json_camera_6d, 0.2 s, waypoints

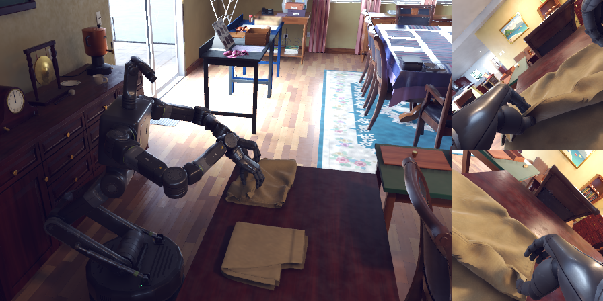R 111 143 1878, 2 90 43, 98 7 -20, 46, tips 15 16 124, 21 77 125, 4 77 125, -13 78 122, -28 80 109. L 141 58 2086, 37 87 33, -90 26 35, 0, tips 16 -39 125, 21 -53 126, 9 -52 127, -13 -47 122, -27 -49 110. Base. Camera 1026, 0 -90 -44
{"right": {"position": [0.111, 0.143, 1.878], "rotation": [0.212, -0.426, 0.879, 0.977, 0.069, -0.202], "gripper": 0.046, "thumb": [0.015, 0.016, 0.124], "index": [0.021, 0.077, 0.125], "middle": [0.004, 0.077, 0.125], "ring": [-0.013, 0.078, 0.122], "little": [-0.028, 0.080, 0.109]}, "left": {"position": [0.141, 0.058, 2.086], "rotation": [-0.214, 0.426, -0.879, -0.902, 0.259, 0.345], "gripper": 0.000, "thumb": [0.016, -0.039, 0.125], "index": [0.021, -0.053, 0.126], "middle": [0.009, -0.052, 0.127], "ring": [-0.013, -0.047, 0.122], "little": [-0.027, -0.049, 0.110]}, "base": [0.000, 0.000, 0.000]}

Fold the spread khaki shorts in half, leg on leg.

{"right": {"position": [0.112, 0.137, 1.875], "rotation": [0.212, -0.430, 0.878, 0.977, 0.084, -0.195], "gripper": 0.046, "thumb": [0.015, 0.016, 0.124], "index": [0.021, 0.077, 0.125], "middle": [0.004, 0.077, 0.125], "ring": [-0.013, 0.078, 0.122], "little": [-0.027, 0.079, 0.110]}, "left": {"position": [0.134, 0.054, 2.086], "rotation": [-0.214, 0.430, -0.877, -0.877, 0.311, 0.367], "gripper": 0.000, "thumb": [0.019, -0.077, 0.106], "index": [0.019, -0.032, 0.117], "middle": [0.005, -0.039, 0.120], "ring": [-0.013, -0.047, 0.122], "little": [-0.027, -0.049, 0.110]}, "base": [0.000, 0.000, 0.000]}
